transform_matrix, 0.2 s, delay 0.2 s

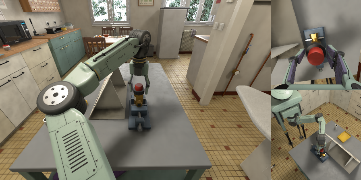R 768 61 145, 0 0 -100, -4 -100 0, 68. Base. Camera 244 11 487, 83 11 -55, 13 -99 0
matrix: 0.999 -0.037 0.002 0.768 -0.037 -0.999 -0.001 0.061 0.002 0.001 -1.000 0.145; gripper: 0.068
base: 0.000 0.000 0.000

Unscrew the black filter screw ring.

gripper: 0.046
